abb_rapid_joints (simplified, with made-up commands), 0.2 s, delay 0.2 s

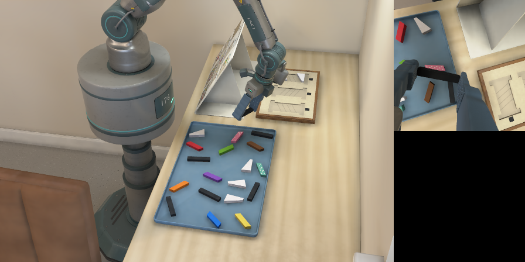R joints -4 46 109 9 42 18, 479 60 883, -28 9 -96, 36 93 -2, 78. Torso joints 263. Base. Camera 959 -1368 1992, -35 70 -63, 91 41 -5
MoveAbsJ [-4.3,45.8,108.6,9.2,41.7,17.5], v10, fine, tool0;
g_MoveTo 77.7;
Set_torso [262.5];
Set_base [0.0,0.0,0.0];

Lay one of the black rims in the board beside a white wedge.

MoveAbsJ [-18.5,48.5,102.7,10.4,46.2,9.2], v400, fine, tool0;
g_MoveTo 74.1;
Set_base [0.0,0.2,0.0];
